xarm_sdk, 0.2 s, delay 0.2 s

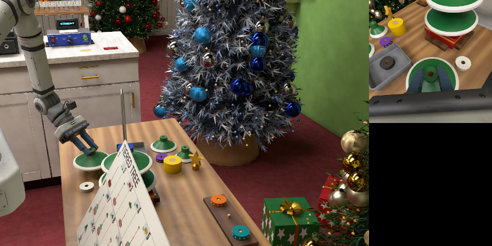R 432 229 806, 40 -65 -65, -86 -52 -1, 29. Camera 83 -911 1429, 49 77 -41, 84 -54 0
arm.set_servo_cartesian([432.3, 229.1, 805.8, -179.4, -49.8, -59.3])
arm.set_gripper_position(223)

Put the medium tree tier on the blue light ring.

arm.set_servo_cartesian([436.1, 208.0, 905.4, -179.4, -50.2, -59.4])
arm.set_gripper_position(2)
